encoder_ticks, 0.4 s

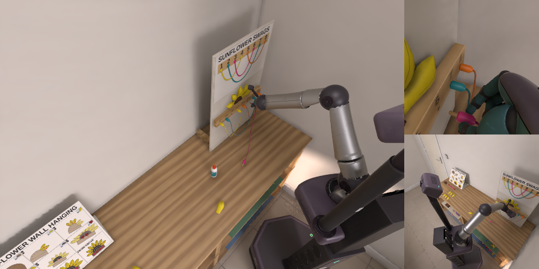R joints -16 45 14 85 106 -44 -35, 686 185 1075, 41 26 -88, 53 -85 0, 4, tips 16 33 124, 16 60 125, 6 44 67, -10 42 61, -21 40 55. Torso joints 802. Base. Camera -259 686 2096, 61 -12 -79, -20 -98 -1
1866,2558,2203,3010,3249,1552,1654,4,16,33,124,16,60,125,6,44,67,-10,42,61,-21,40,55,802,0,0,2048

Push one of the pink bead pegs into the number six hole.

1878,2572,2219,2976,3268,1547,1591,1,16,36,123,16,58,124,6,44,68,-10,42,60,-21,40,55,802,0,0,2048
